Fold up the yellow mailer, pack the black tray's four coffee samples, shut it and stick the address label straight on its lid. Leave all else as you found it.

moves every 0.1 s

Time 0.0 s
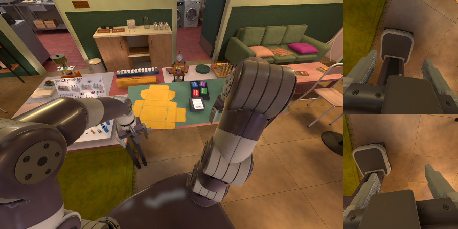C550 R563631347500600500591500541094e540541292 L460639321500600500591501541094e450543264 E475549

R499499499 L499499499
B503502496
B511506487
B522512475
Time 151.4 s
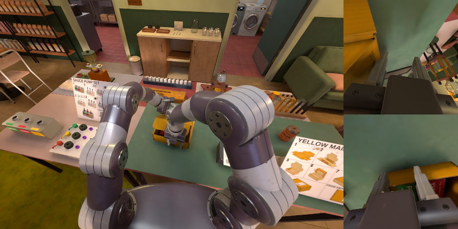C549 R507654327501600501405500530052e532548285 L509657384561577518528458586050e464570320 E500549

R504501516500501500500 L501506494498500500500
R504502511500501500500
R502501506
R501500502
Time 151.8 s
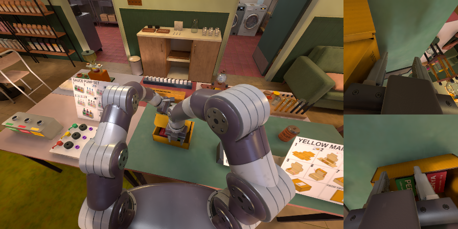C549 R508655331501600502405500530052e532549287 L509657384561578517529459586051e465570320 E500549

hold
hold
R507501503499500500500
R512502506499499500500
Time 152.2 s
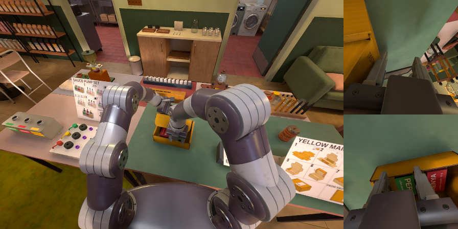C549 R510655332500600502404500529052e532549288 L509657384560578517529459587051e465570320 E500549

R509505504
R503507501
R501507500
R501507500 L500500497
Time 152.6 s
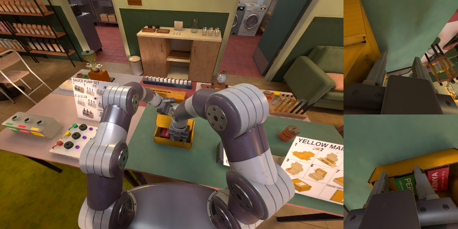C549 R512657333501600502404500529052e533550289 L509658384561578517529459587051e465570320 E500549

L499485499
R500507499 L497468500502499499500
L490463497508498499500
L483469491513497500500
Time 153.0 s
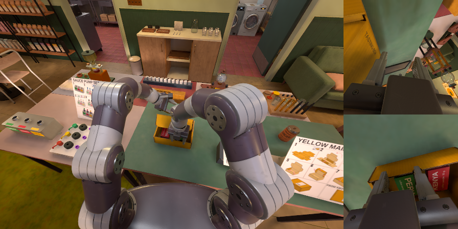C549 R512657333501600502404501529052e532550290 L506646383561575524526452583053e463564314 E500549

L479472489515496500500
L478474487515497500500
L480473484513497500500
L483471480509498500500
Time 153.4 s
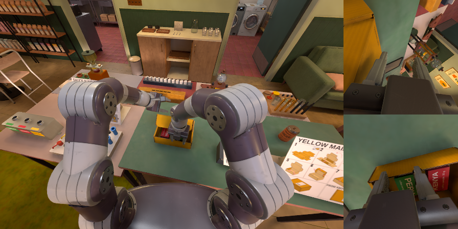C549 R512657333501600502404501529052e533550290 L496633376560568543522435573053e458553299 E500549

L487469475505499500500
L491471473
L494485478
L497502485
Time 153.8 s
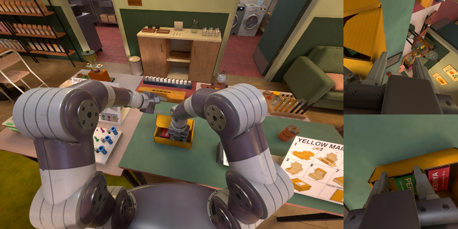C549 R512657333502600502404501529052e532550290 L492624366559566546521432570053e456545285 E500549

L497510488
L497512488
L497515488497500501500
L496519487493501502500
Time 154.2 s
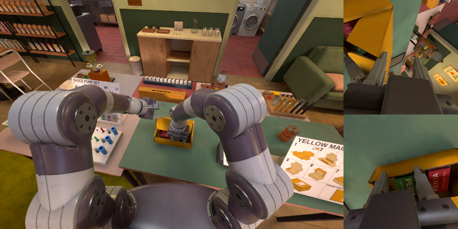C549 R512657333503600502404502528052e532550290 L491629361559567544521434572051e455546283 E500549

L497520490490501504500
L497522492488501505500
L498522494486500504500
L498522496487500504500
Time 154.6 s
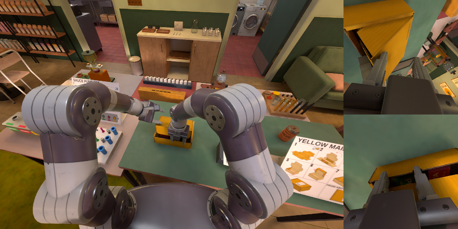C549 R512657333502600501404502529052e532550290 L490638358555577531525449583052e455546287 E500549

R500503499 L499521496490500503500
R500499496 L499519496494500502500
R502494489 L499520495
R505490482 L499521495
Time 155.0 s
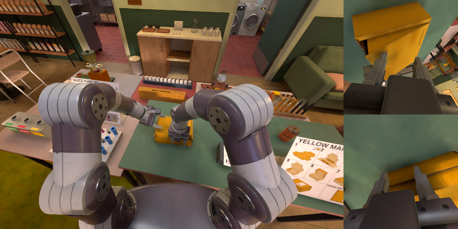C549 R512655329501600501404501529052e533549287 L489646355554581525526456586053e456549292 E500549

R509486475 L500517496
R513483473 L500514497
R514480477500500500500 L500512498
R513479483 L500510499
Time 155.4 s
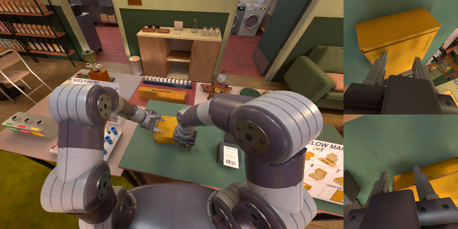C549 R517648319500600502404500529052e539543275 L489653355554581525526456586053e456552296 E500549

R508487490 L500508500
R502495496 L500506500
R500499500
hold
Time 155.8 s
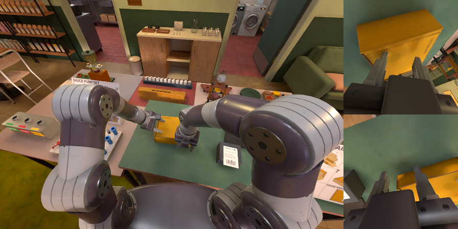C549 R519646317501600502404500529052e541542272 L489654355554581525526456586052e456553297 E500549

hold
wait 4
R499500501
hold
hold
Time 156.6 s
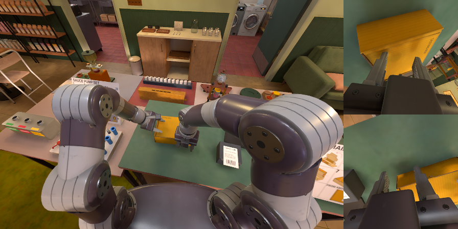C549 R518646318501600502404500529052e541542272 L489654355554581525526456586052e456553297 E500549

hold
R498499513508503504478 L500491502503505503497
R496498528517506509500 L499479505506511506500
R496495539523508513500e505496497 L499477509510517510497e501494494
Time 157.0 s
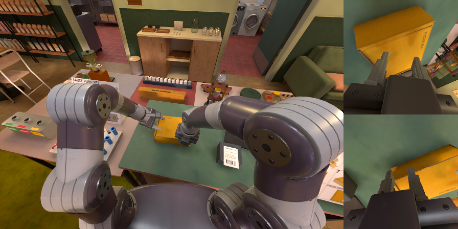C549 R517646326492598518407486534030e543542270 L488648356551582524538453580046e456551295 E500549

R498491548527510514500e502496500 L499484511512523513500e504494499
R502488553528512513500 L499491512513526514497
R505485555527512514500 L498494513513527514500
R508482554527512514500 L498494512512527513497
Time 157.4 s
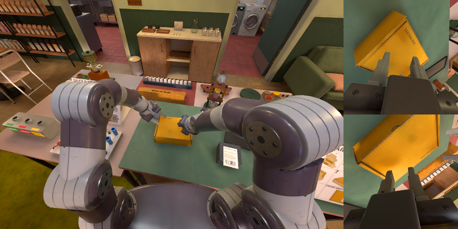C549 R518641349481580557419454537030e543543272 L488646362543588521574452547040e458551296 E500549

R511480555527512515500 L498494512512527513500
R509479554527510519500 L498494512511527513497
R502479551527507526500 L498494511510527513500
R497481542523503533500 L498494512510527513497
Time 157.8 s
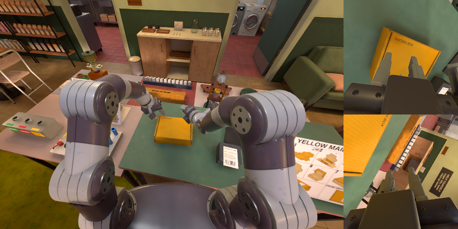C549 R520633372469544585445419522030e544549284 L487643368534592520594465503034e459552298 E500549

R494484531519499537500 L498495511509526512500
R496488520516495540500 L500496506505516507497
R500491510512493539500 L500498501502505502500
R501494502507495525500 L500499499501500500497
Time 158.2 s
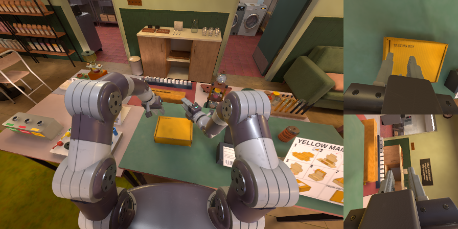C549 R519628380450503587496400502030e548562302 L486642370530593520595473481028e460552299 E500549

R500497499
L499499498500500500497
L499499499
L500499500500500500497
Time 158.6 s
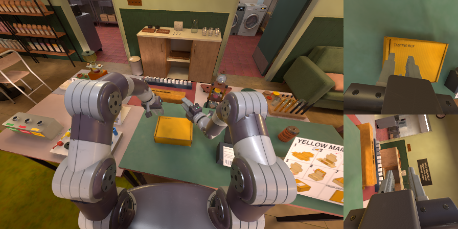C549 R519628380450500586499400500030e549565304 L486642370530593520595474481022e461552300 E500549

hold
L500499499500500500497
hold
L500499499500499500497
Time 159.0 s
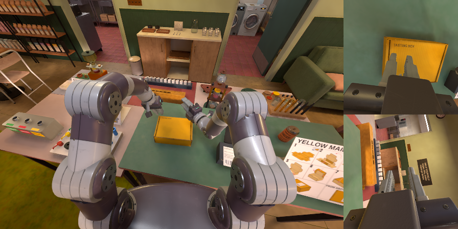C549 R519628380450500586499400500030e549565304 L486642370530593520595474482016e460552300 E500549

R500498499
L500500499500500500497
hold
L500499499500500500497
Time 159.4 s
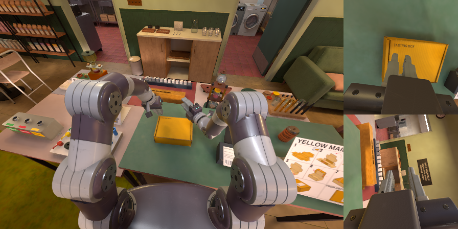C549 R519628380450500586499400500030e549565304 L487642370530593520595473482010e461552300 E500549

hold
L500499499500500500497
hold
L500499499500500500497
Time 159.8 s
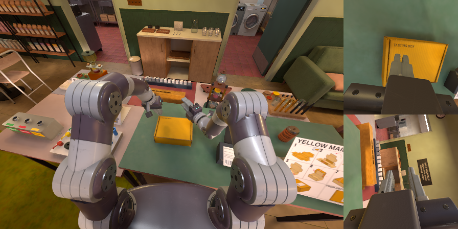C549 R519628380450500586499400500030e549565304 L487642370530593520595473482000e461552300 E500549

B499501497
B495502490
B490505479
B486508468
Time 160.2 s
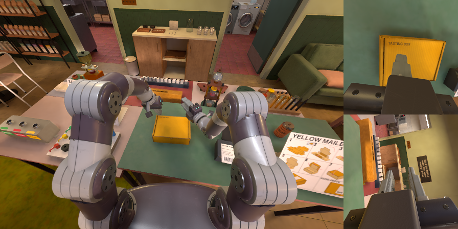C549 R519628380450500586500400500030e548564304 L486642370530593519595474482000e460552299 E500549

B482511457
B477513448
B474515441
B471517434
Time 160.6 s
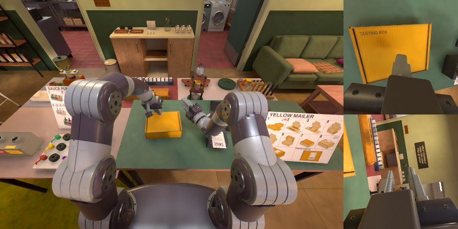C549 R519628380450500586500400500030e548564306 L487642370530593520595474482000e460552300 E500549

L499499499 B469518429
B468519426
B468520424
B467520424
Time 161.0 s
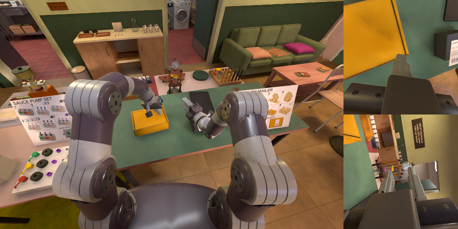C549 R519628380450500586500400500030e548565307 L486642370530593520595474482000e460552300 E500549

B468520425
B469519429
B471517434
B474515440
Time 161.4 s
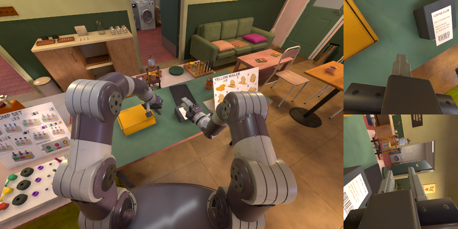C549 R519628380450500586499400500030e548565307 L487642370530593520595474482000e460553301 E500549

B478513448
B482511458
B486508467
B490505478
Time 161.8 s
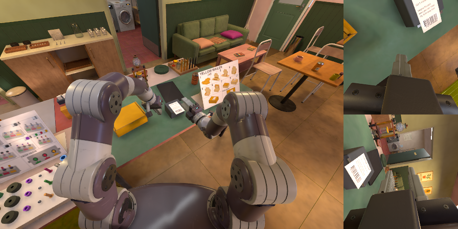C549 R519628380450500586499400500030e549565305 L487642370530593520595473482000e461553300 E500549

B495503489
hold
R500500500
hold
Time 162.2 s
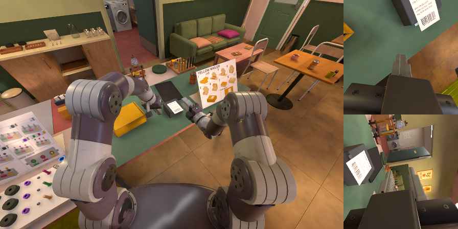C549 R519628380450500586499400500030e549565304 L487642370530593519595473482000e461553300 E500549

hold
R500502498
R501518499
R502535499
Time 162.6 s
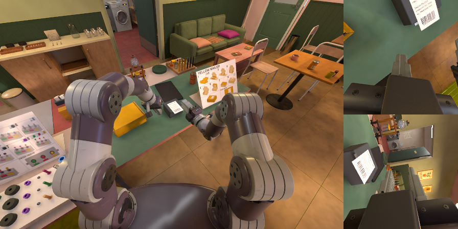C549 R519633380450500586499400500030e549567306 L487642370530593520595473482000e461552300 E500549

R502543498
R502541498
R501524498
R500507498500501501500
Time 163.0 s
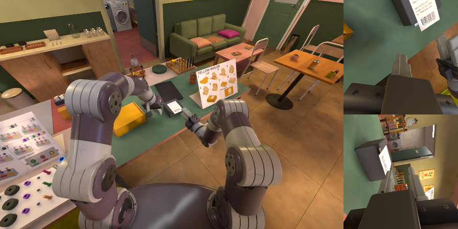C549 R520648380450500587500400500030e550581314 L486642370530593520595473482000e460552299 E500549

hold
hold
R496514504498500498500
R492526509496499497500
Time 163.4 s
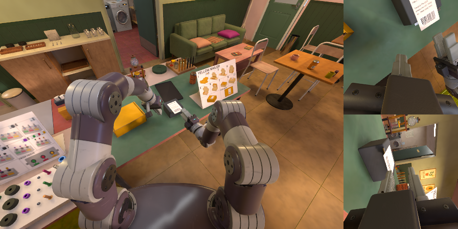C549 R519652382450502587499400502030e549583316 L487642370530593520595474482000e461552300 E500549

R490523512
R490513513498500499500
R490505514
R491500514
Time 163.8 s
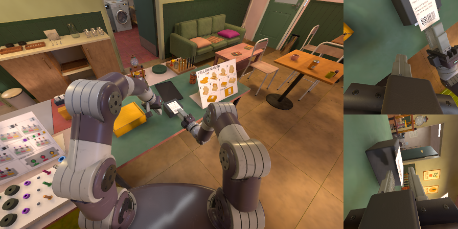C549 R514657388450505586498400504030e546589319 L487642370530593520595474482000e461552299 E500549

R494499509
hold
hold
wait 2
R500500499500500500470
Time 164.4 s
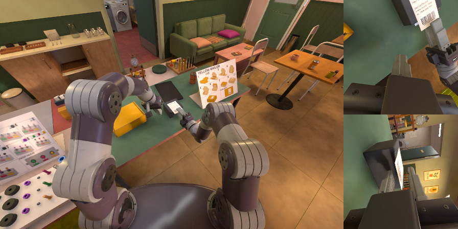C549 R513657390450505586497400505030e545589320 L487642370530593520595473482000e461552299 E500549

hold
R500499499
hold
hold
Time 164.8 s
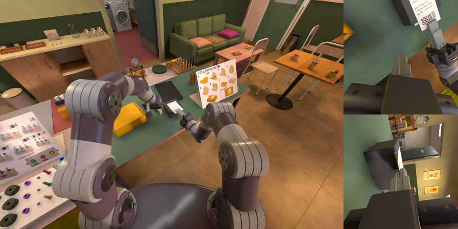C549 R513657390450505586497400505000e545589320 L487642370530593520595473482000e461552299 E500549

hold
R502490496 L485500501499496500500
R504482492 L467500503498491500500
R506478488 L453499503497487499500
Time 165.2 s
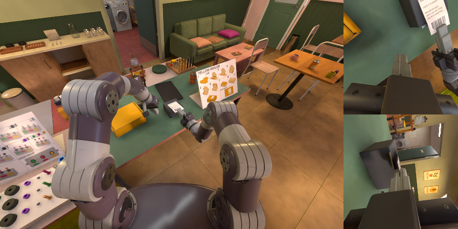C549 R514654388450505586497400505000e545585318 L479642371529594520596473489000e458552300 E500549

R508478485 L443498503497484499500
R511478482 L438499504498481499500
R507479482 L437499504498480500500
R485486488500499500500 L437498504499481500500
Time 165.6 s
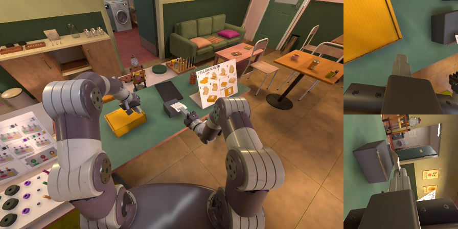C549 R518644381450506586497400505000e548576312 L453642373525594523594471516000e448553300 E500549

R460494494500498500500 L436499504500481500500
R446497497500497499500 L435500504501481501500
R443497497500497499500 L436500504502482503500
R443496496499497500500 L440498503502484503500
